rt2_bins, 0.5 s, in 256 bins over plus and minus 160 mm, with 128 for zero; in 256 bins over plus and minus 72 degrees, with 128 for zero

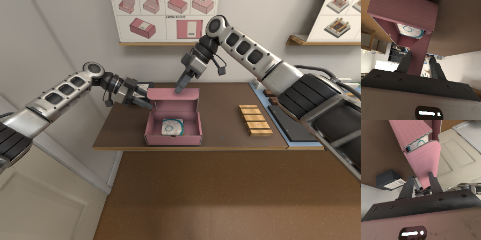R 543 7 202, -17 57 -80, -98 -1 21, 38. L 546 120 133, 1 -82 -57, 100 1 0, 46. Base. Head 0 47. Camera 120 0 480, 68 0 -73, 0 -100 0

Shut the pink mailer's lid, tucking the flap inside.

0 126 128 125 128 125 128 170 113 186 142 128 128 128 162 128 128 128 128 128
